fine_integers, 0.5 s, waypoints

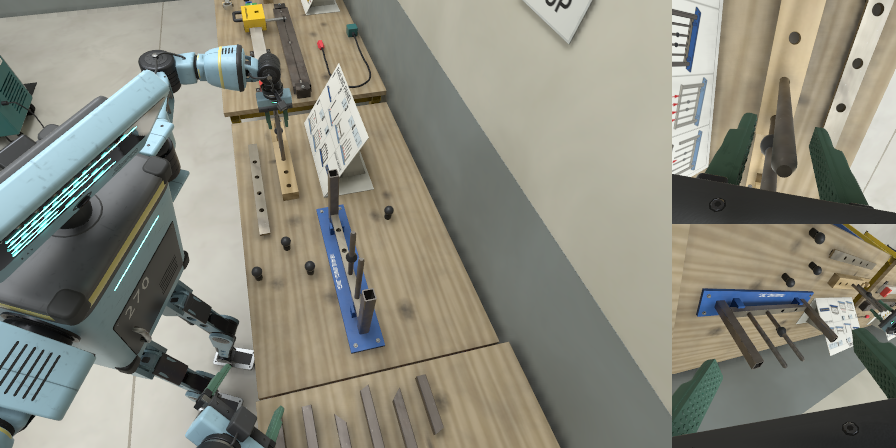R 409 -192 381, -3 76 -65, -85 33 42, 110. L 176 681 212, 1 -1 -100, -91 -41 0, 46. Base. Camera 578 -290 1088, -11 56 -82, 98 20 0
40940,-19157,38075,-12489,22185,10472,11000,17566,68090,21203,26375,-17046,163,4571,0,0,0

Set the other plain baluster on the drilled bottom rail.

40947,-19165,38076,-12490,22186,10470,11000,17549,68085,21399,26374,-17043,162,2,8,18,2
